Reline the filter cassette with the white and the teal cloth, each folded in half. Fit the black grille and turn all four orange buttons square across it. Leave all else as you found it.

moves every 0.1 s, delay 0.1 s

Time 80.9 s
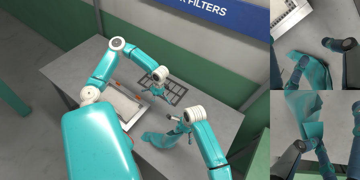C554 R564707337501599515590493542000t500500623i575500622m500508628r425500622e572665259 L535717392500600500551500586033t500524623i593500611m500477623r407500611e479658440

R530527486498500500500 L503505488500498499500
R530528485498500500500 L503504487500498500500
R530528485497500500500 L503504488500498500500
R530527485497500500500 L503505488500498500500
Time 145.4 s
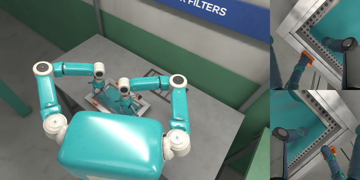C554 R490739387502599487436492424034t500476623i592500612m500523623r404500608e560681389 L441736421482598500562512578034t500524623i594500611m500476623r408500612e382669402

R519496520508502501500i502500498 L499484499
R517498518507502501500i502500498 L500486500
R514498513506501501500 L500489500
R508498507 L500493499
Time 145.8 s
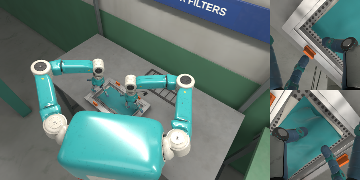C554 R497738396500600498434498425034t500476623i590500614m500523623r404500608e568678388 L441730422482598500562512578034t500524623i594500611m500476623r408500612e381666401

Ri504500497
hold
hold
R501499499502496499500i503500497
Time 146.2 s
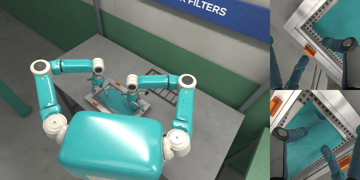C554 R499738397500600500434500425034t500476623i593500611m500523623r404500608e570678387 L440729421481598500562512578034t500524623i594500611m500476623r408500612e381665401

R501499499504491499500i503500497
R501499499504488499500i503500497
R502499499505487499500
R502499499505487499500
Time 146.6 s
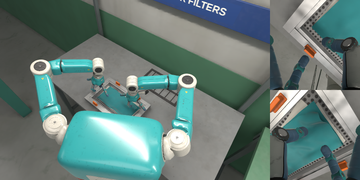C554 R499738397501600505445504417034t500476623i593500612m500523623r404500608e571677387 L440729421481598500562512578034t500524623i594500611m500476623r408500612e381665401

R502500499505487499500
R502500499504487499500
R502499499504486499500
R501499499505486500500
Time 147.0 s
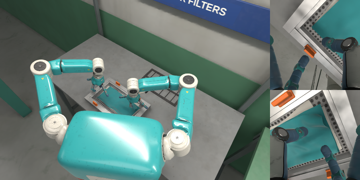C554 R500738397500599512462511408034t500476623i593500611m500523623r404500608e572677387 L441729421481598500562512578034t500524623i594500611m500476623r408500612e381665401

R501499498505487500500
R502499499505487499500
R502499499505486499500
R502500499505487499500
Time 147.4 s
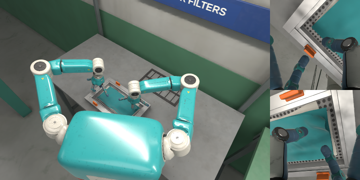C554 R501738397498598519482518403034t500476623i593500611m500523623r404500608e573676386 L441729421481598500562512578034t500524623i594500611m500476623r408500612e381665401

R502500499505487499500
R502499499504487499500
R502500499504487499500
R502502499505486499500
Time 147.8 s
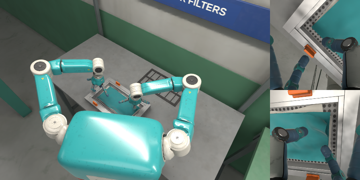C554 R501739397495597525502525403034t500476623i593500611m500523623r404500608e576675385 L441729421481598500562512578034t500524623i594500611m500476623r408500612e381665401

R502504499505486499500
R503505499505487499500
R502507499505487499500
R502507499504487499500e506501498
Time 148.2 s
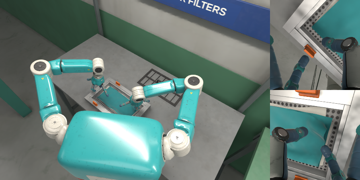C554 R502741398490594531524533409034t500476623i593500611m500523623r404500608e579677384 L441729421481598500562512578034t500524623i594500611m500476623r408500612e381665401

R502508499504487499500e507500498
R502507500505486500500 Le500496499
R502507499505486499500
R502506499504488499500
